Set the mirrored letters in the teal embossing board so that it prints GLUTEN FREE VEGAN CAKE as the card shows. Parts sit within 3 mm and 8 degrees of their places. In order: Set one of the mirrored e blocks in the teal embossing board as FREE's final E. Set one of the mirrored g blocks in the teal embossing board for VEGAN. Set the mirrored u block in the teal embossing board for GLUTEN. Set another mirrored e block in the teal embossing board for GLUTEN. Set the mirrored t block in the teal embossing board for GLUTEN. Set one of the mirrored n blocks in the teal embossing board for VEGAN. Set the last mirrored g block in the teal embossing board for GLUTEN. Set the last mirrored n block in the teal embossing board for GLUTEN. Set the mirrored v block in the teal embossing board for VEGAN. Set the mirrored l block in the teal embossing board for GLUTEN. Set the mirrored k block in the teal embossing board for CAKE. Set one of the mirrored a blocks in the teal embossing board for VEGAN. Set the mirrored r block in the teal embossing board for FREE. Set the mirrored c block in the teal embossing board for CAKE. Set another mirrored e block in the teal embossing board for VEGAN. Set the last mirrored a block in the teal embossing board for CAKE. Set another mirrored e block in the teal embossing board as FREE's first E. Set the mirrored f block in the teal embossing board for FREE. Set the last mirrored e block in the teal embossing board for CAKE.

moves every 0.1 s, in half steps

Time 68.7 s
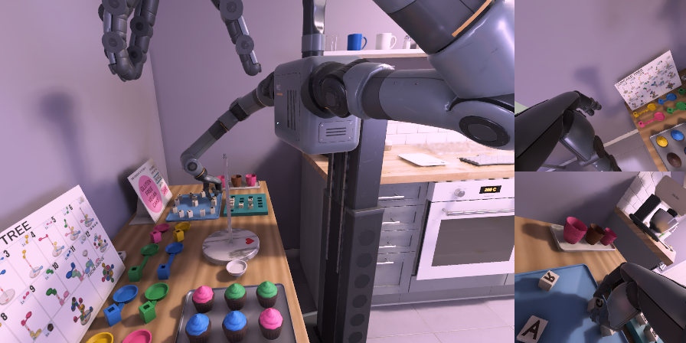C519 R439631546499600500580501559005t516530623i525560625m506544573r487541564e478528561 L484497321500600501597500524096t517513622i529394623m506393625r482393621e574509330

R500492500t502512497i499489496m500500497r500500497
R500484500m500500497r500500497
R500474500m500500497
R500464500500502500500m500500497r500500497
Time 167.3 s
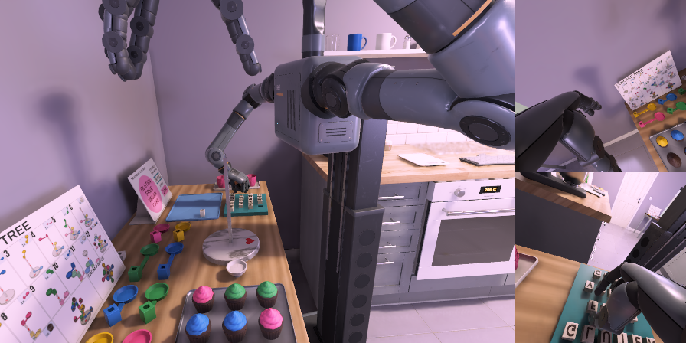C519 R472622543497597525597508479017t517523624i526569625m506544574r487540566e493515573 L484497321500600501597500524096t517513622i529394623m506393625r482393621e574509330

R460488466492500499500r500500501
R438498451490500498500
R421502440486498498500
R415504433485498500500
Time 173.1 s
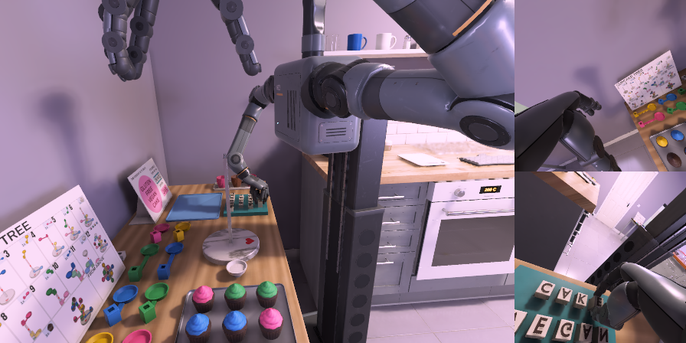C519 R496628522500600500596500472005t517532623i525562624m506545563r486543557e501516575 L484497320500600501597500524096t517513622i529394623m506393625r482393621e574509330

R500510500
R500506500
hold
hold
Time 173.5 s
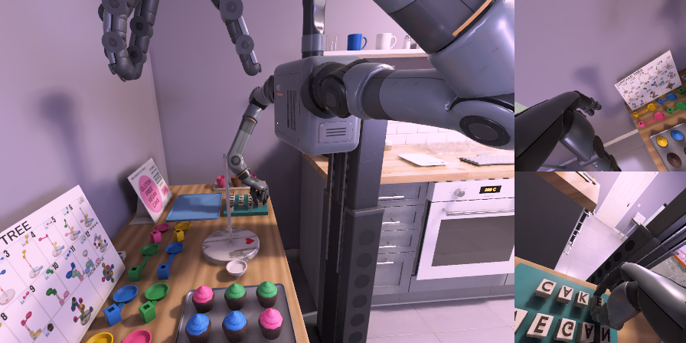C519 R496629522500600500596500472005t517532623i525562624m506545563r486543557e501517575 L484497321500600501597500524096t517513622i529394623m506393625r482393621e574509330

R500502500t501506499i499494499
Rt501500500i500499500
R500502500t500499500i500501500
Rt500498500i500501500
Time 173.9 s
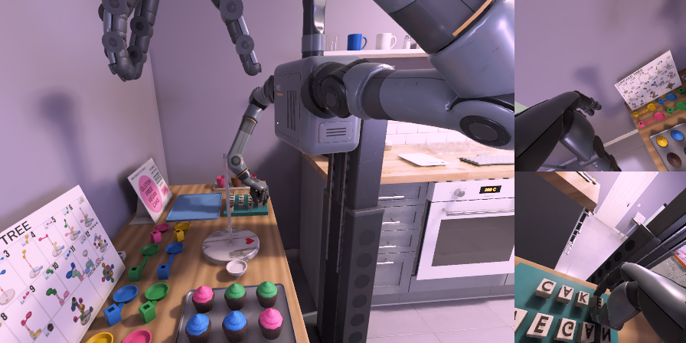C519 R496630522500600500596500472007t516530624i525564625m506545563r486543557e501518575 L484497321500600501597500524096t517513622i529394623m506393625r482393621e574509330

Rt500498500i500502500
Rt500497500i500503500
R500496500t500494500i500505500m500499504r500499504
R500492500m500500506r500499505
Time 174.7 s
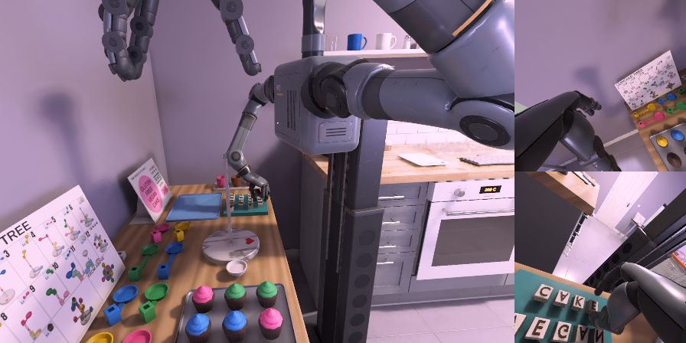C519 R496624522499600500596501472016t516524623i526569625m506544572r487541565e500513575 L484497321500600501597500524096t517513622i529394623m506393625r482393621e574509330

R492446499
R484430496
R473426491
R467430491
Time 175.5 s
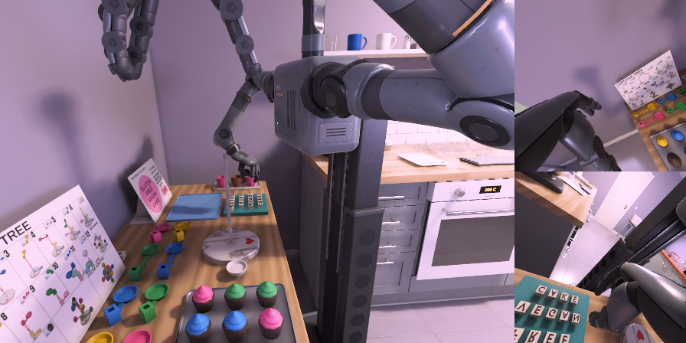C519 R485599519499600500596501472016t516524624i526569625m506544575r487540566e498494574 L484497320500600501597500524096t517513622i529394623m506393625r482393621e574509330

R490486498
R496496498
hold
hold
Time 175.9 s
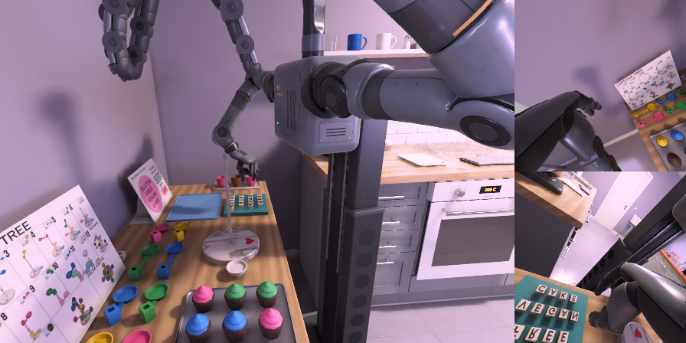C519 R484598519499600500596500472016t516524624i526569625m506544575r487540566e498494574 L484497320500600501597500524096t517513622i529394623m506393625r482393621e574509330

hold
hold
hold
hold
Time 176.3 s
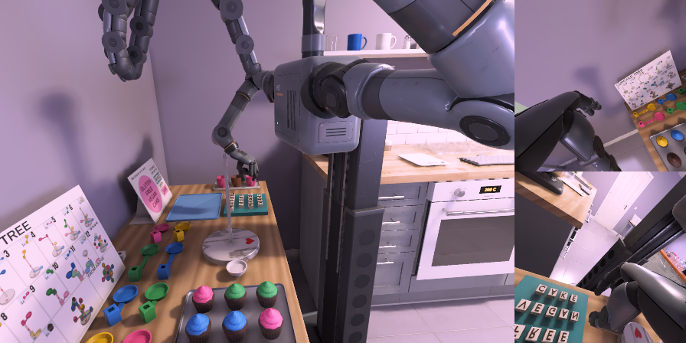C519 R484598519499600500596500472016t516524624i526569625m506544575r487540566e498494574 L484497321500600501597500524096t517513622i529394623m506393625r482393621e574509330

hold
hold
hold
hold
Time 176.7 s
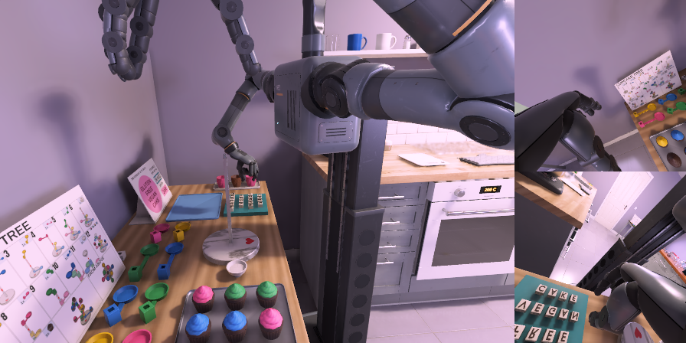C519 R484598519499600500596500472016t516524624i526569625m506544575r487540566e498494574 L484497321500600501597500524096t517513622i529394623m506393625r482393621e574509330

done
